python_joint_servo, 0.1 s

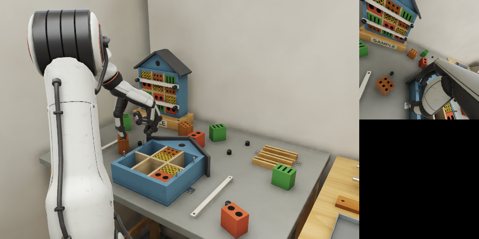R joints -57 16 93 -57 77 66, 464 440 939, -7 2 -100, 95 -29 -8, 64, tips 22 24 177, 33 109 178, 9 109 178, -14 57 94, -30 56 85. Torso joints 392. Base. Camera -73 -354 1384, 63 67 -39, 73 -69 -2
arm.servo_j([-1.002, 0.285, 1.627, -0.990, 1.350, 1.155])
arm.gripper.move(0.064)
arm.move_thumb(0.022, 0.024, 0.177)
arm.move_index(0.033, 0.109, 0.178)
arm.move_middle(0.009, 0.109, 0.178)
arm.move_ring(-0.014, 0.057, 0.094)
arm.move_little(-0.030, 0.056, 0.085)
torso.move(0.392)
base.move(0.000, 0.000, 0.000)

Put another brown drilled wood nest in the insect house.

arm.servo_j([-1.042, 0.476, 1.362, -1.019, 1.543, 1.185])
arm.move_ring(-0.014, 0.057, 0.093)
arm.move_little(-0.029, 0.055, 0.085)
